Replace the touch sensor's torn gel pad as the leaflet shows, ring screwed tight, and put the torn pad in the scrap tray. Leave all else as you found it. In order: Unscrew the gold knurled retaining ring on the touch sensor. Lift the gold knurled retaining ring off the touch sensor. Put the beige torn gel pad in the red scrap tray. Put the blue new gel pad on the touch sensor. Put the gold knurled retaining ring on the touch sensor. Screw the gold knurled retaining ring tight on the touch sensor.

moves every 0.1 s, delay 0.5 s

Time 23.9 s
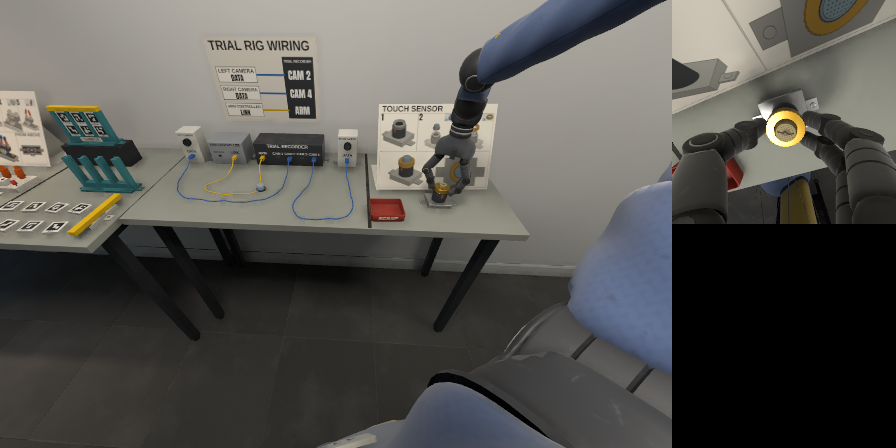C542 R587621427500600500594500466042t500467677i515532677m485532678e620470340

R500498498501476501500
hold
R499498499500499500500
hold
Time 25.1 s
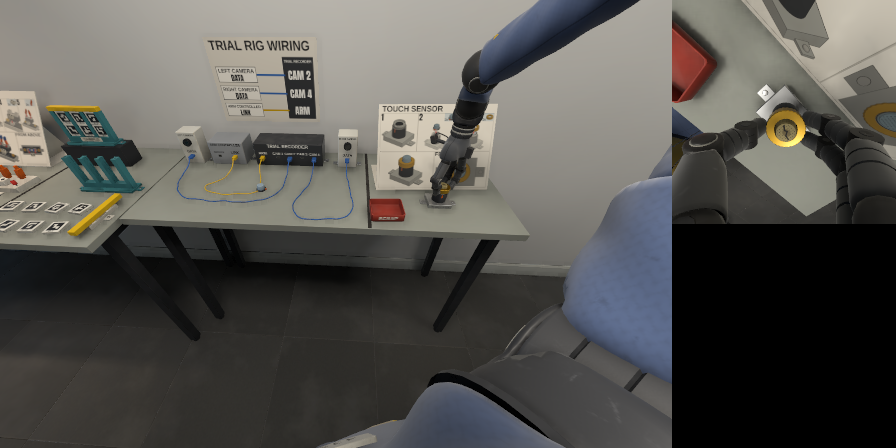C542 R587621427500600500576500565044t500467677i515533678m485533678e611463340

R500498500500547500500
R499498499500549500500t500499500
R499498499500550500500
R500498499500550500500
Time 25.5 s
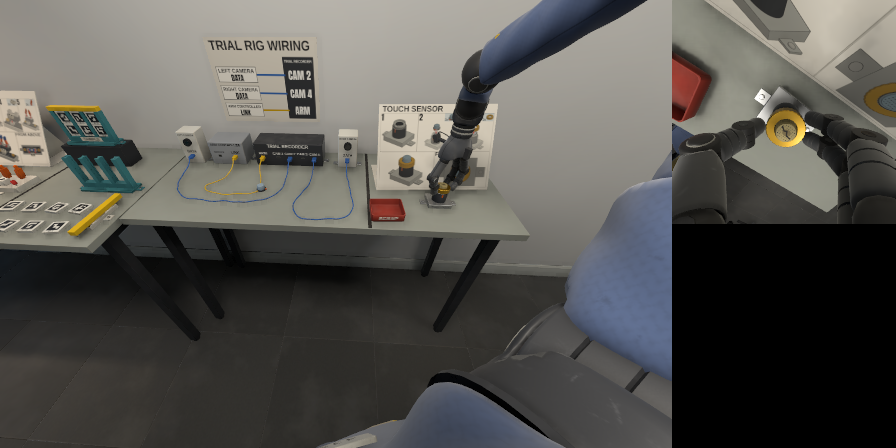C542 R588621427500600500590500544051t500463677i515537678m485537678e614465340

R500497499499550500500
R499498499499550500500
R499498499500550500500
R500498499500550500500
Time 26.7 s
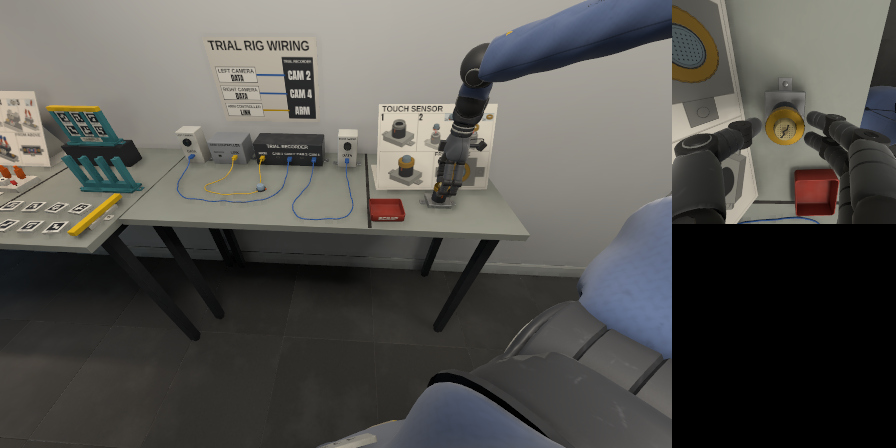C542 R588620427500600500488500401057t500459677i515539678m485539678e637487339

R499498498499548500500
R499498498499548500500
R499498498500548500500
R500497498500547500500
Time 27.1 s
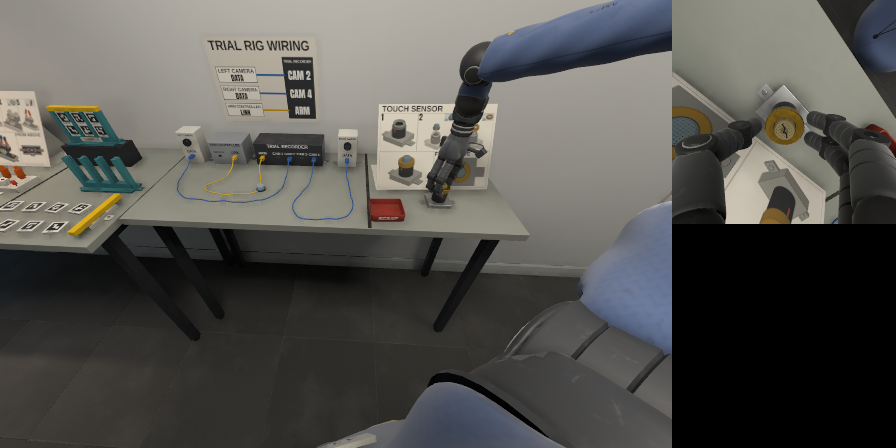C542 R588620427501600500417500444057t500459677i515539678m485539678e641493339

R500498498500545500500t500508500i500493500m500493500e503508502
R499498499500539500500t500512500i500489500m500488500e497498502
R499498499500528500500t500512500i500489500m500488500
Rt500501499i500502500m500501500
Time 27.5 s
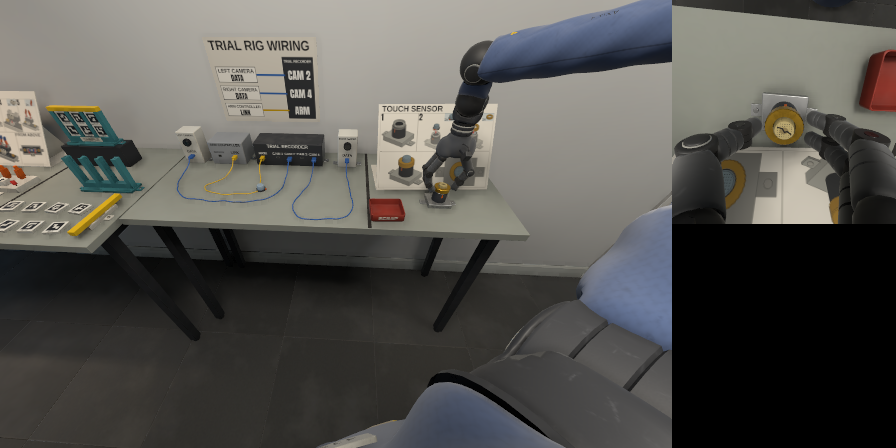C542 R588620427500600499400500505057t500459677i515539678m485539678e644499340

R499498498500501500500t500504498i500500499m500501499
R499498498500497500500t500509496i500496498m500497498
R499498499500490500500t500511497i500494498m500494498
R499497499500477500500t500512497i500491498m500492498
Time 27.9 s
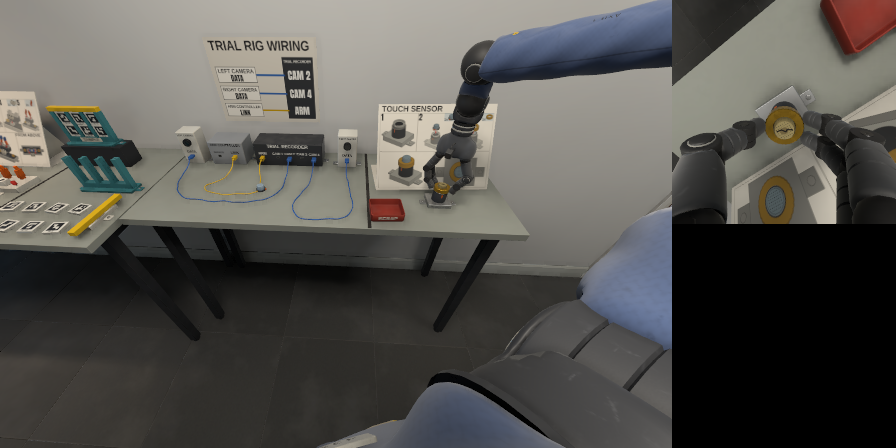C542 R588620427500600499428501569044t500465677i515532678m485532678e645501340

R499497500500464500500i500492499
R499497500501456500500
R499497499501452500500
R499498499501450500500t500512497
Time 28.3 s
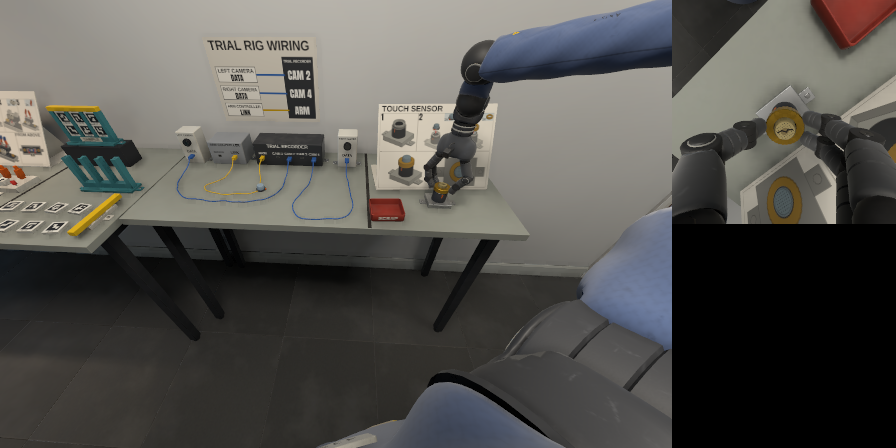C542 R588620427500600499430501572044t500466676i515533677m485533678e645501340

R499498499500451500500
R499497499500451500500
R498498499501451500500
R499498499501450500500
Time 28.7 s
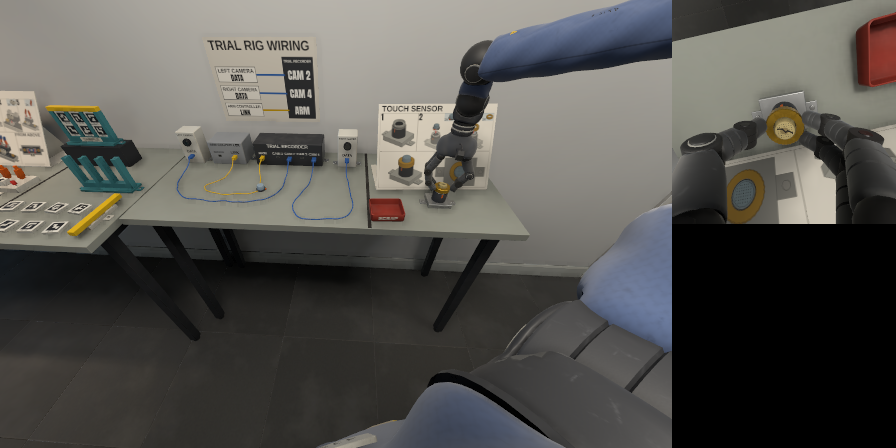C542 R588620427500600499403500522043t500466676i515532678m485531677e643497340

R499498499501450500500
R499498499501453500500
R499498499501457500500e494494502
R499498499500457500500
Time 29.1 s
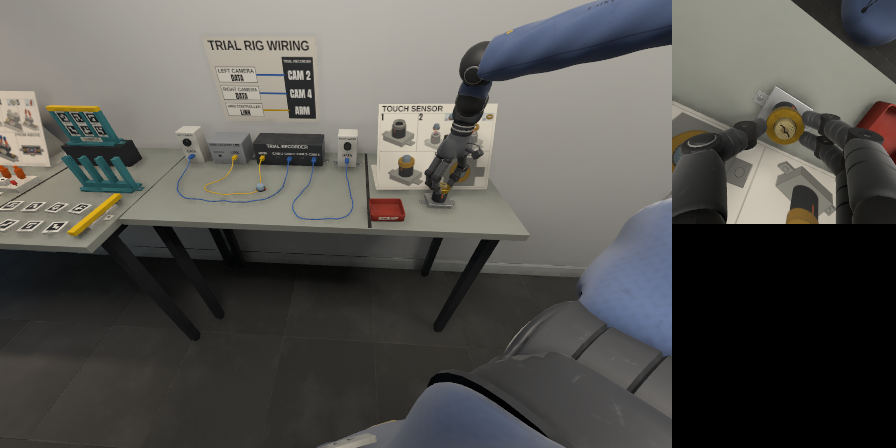C542 R588620427501600499409500458043t500466676i515532678m485531677e639491340

R499498498500455500500
R498498498501453500500
R499498498501451500500
R499498498501451500500
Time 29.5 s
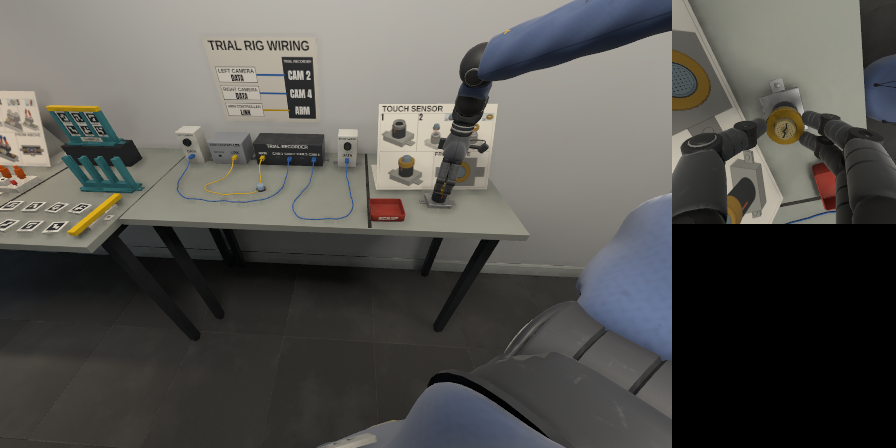C542 R588620428501600500469500405043t500467676i515532678m485532677e634484339

R499498498501450501500
R499498498500449501500
R499498498501449500500
R499498498501449500500
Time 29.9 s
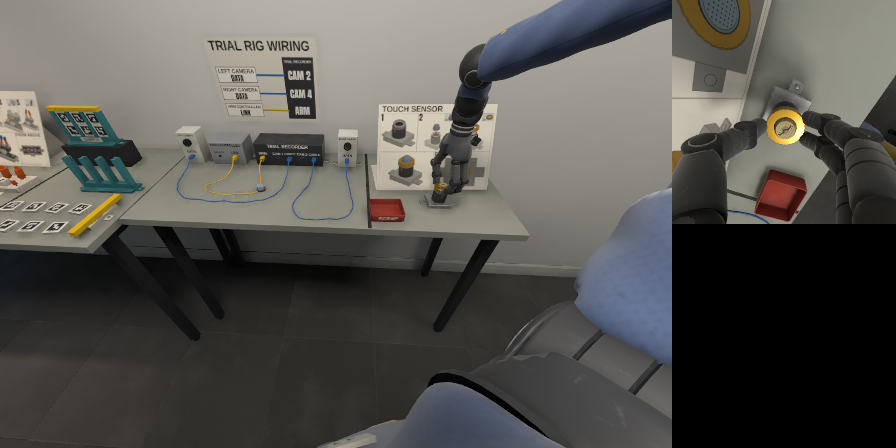C542 R588620427501600500537500407043t500467676i515532678m485532677e629478339

R500498498500448500500
R500498498500448501500i500491498
R500497498501452501500e489495503
R500496499501459500500e507507501
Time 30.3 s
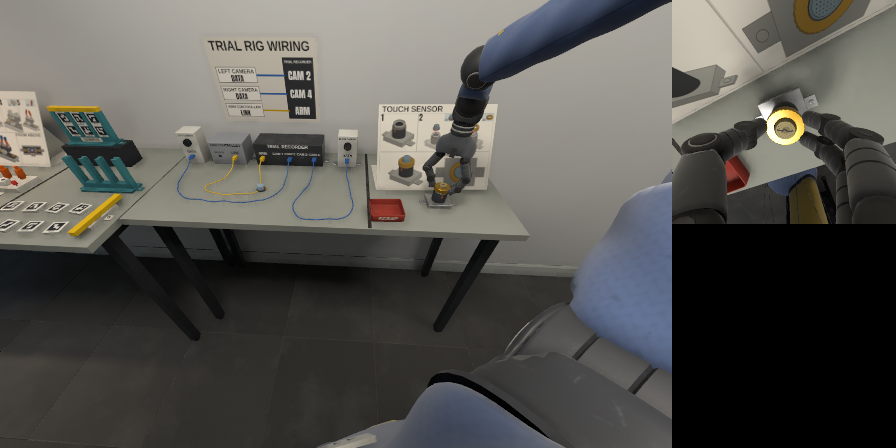C542 R587620427500600500586500450043t500467676i515532678m485532677e622471339

R500497499500470500500e511510502
R500498499500485501500
R499498499500496500500
hold
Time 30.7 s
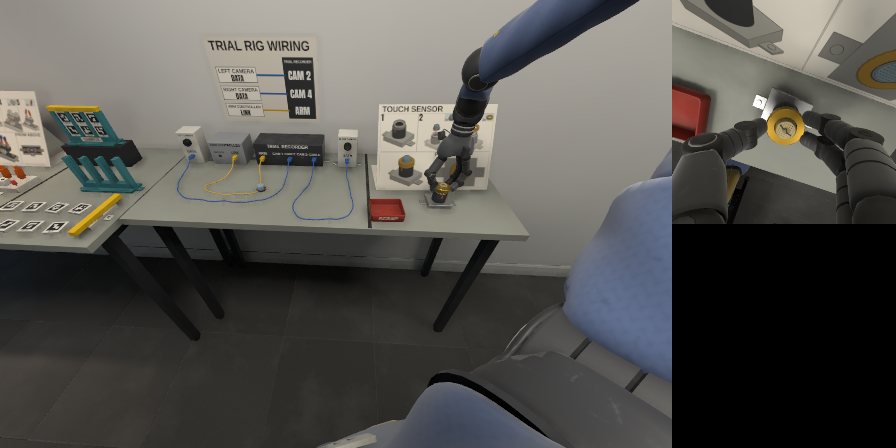C542 R588620427500600500594500535043t500467676i515533678m485532677e612464340

hold
R500496498
R500494498
R500492498
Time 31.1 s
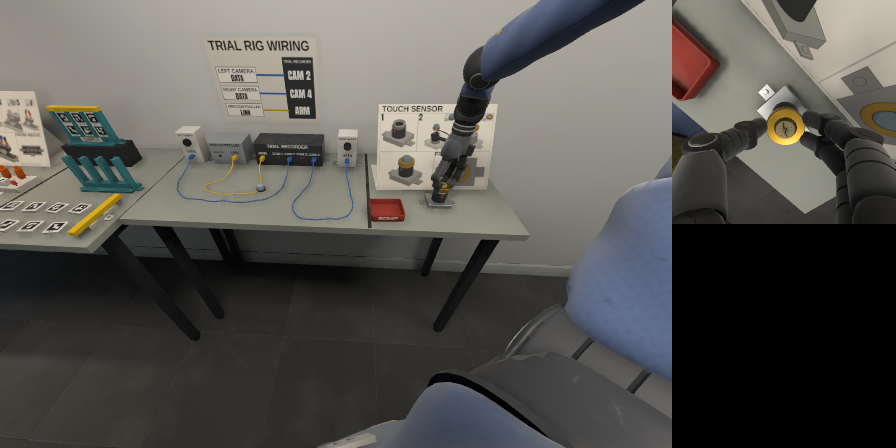C542 R588619427499600500575501566043t500467676i515533678m485532677e614464339

R500488498
R501480495500502500500
R504475490500504500500
R510479474500505500500
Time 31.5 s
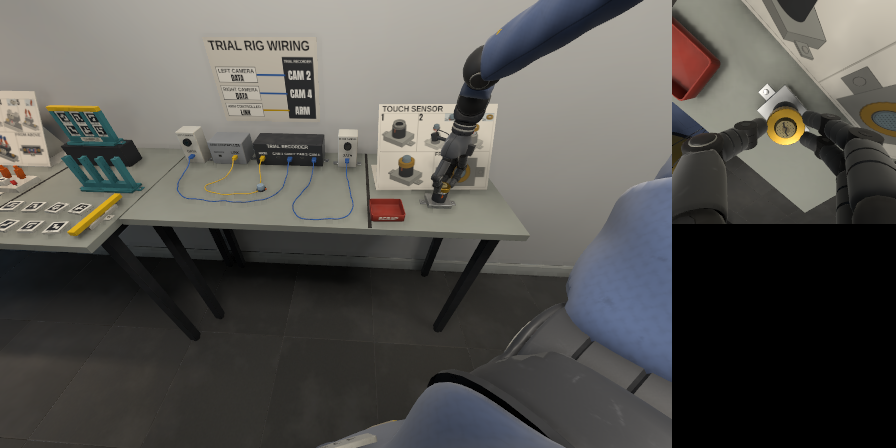C542 R588619427499600500576501566043t500467676i515533678m485532677e614464339

R517488459500506500500
R520504453500506500500
R518521456500506500500
R512535470499506500500
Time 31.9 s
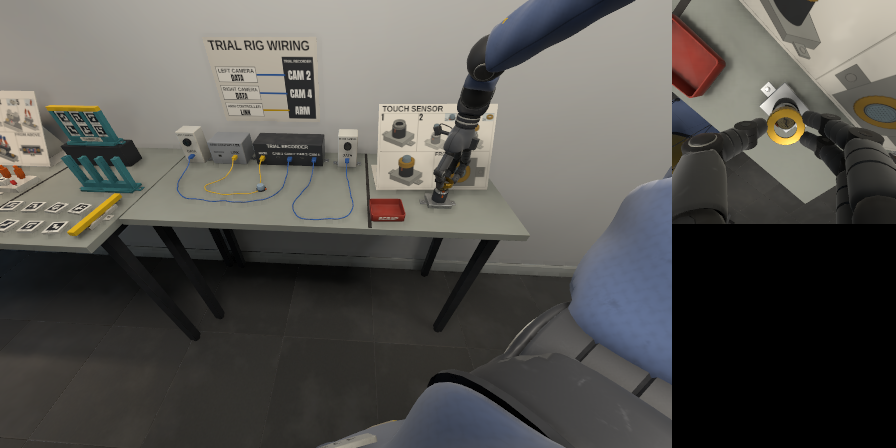C542 R588613426499600500577500564043t500467676i515533678m485532677e614461335

R505540485499506500500
R501536494499505499500
R500528497500504499500
R499517498500503500500
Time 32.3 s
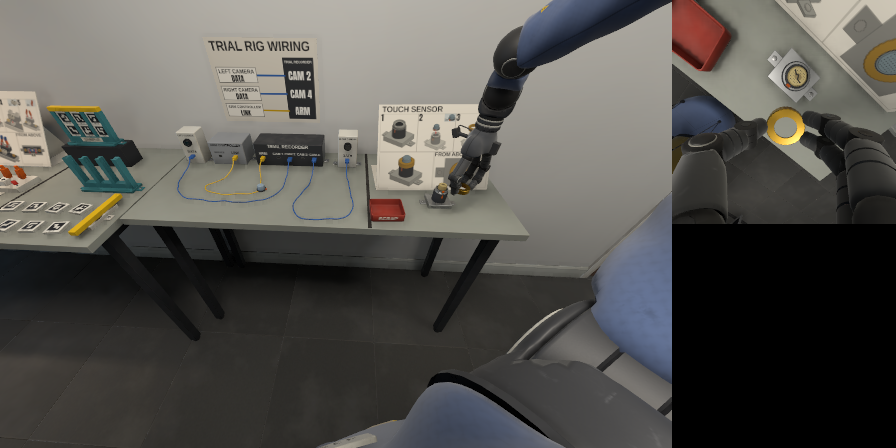C542 R596611410499600501582500557042t500467676i515533678m485532677e623458322

R500509498500502500500
R500503498
hold
R499498499501500500500
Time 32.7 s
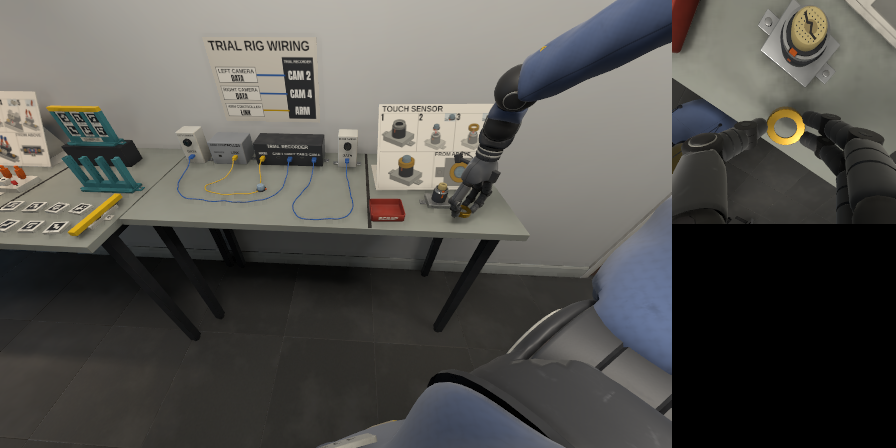C542 R598628403499600500587501550042t500467676i515533678m485532677e630466324

hold
R500498499
R500499499
R500500499
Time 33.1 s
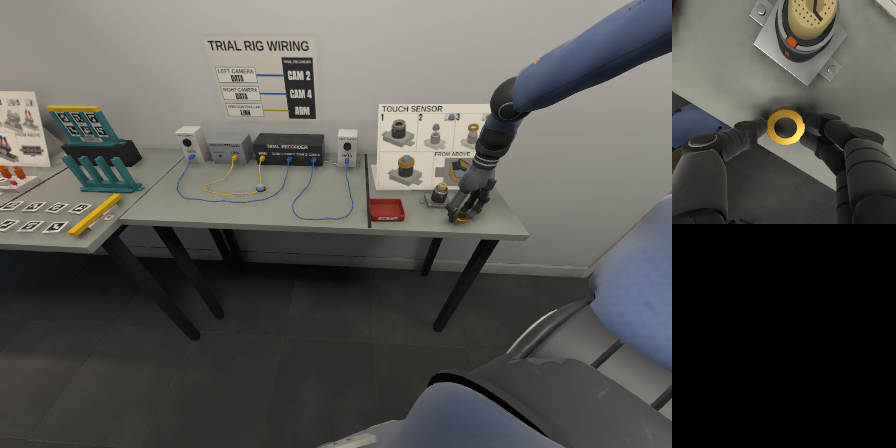C542 R598632403499600500588501548042t500467676i515533678m485532677e631469328

R499502499
R499503499t500510498i500490497m500492499
R499503499
R500503498
R499498498
